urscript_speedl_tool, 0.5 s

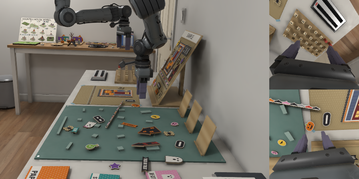R 45 360 1140, 0 100 0, -18 0 98, 49. L -60 222 1648, 0 100 0, -53 0 85, 94. Base. Camera 1214, 1 29 96, 100 -4 0

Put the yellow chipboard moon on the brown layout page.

speedl(in_tool([-0.046, -0.246, 0.000, 0.00, 0.00, 0.48]), a=5) # right
rq_move(123) # right
speedl(in_tool([0.000, 0.000, 0.000, 0.00, 0.00, 0.00]), a=5) # left
rq_move(0) # left
set_base([0.000, 0.000, 0.000])
